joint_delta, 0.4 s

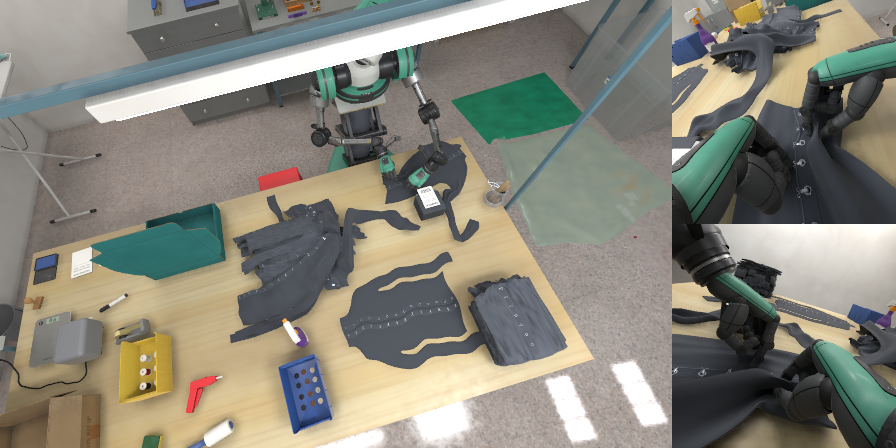R joints 35 16 -55 106 -20 -65 81, 545 52 20, 41 33 -85, 91 -19 36, 0, tips 16 41 123, 16 58 125, 6 45 63, -10 43 56, -22 42 51. L joints 57 20 -29 66 73 -83 -39, 590 104 15, -25 -17 -95, -47 88 -3, 0, tips 21 -44 80, 17 -49 125, 6 -43 75, -10 -40 66, -22 -39 60. Torso joints 179. Base. Camera 1425 -381 1450, -44 3 -90, 24 97 -8

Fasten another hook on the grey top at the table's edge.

R500513501511523513487500t504533481i507464479m500500501r500500500l500500500 L499498498495498503497500t500500501i499494502m500500501r500500501l500500500
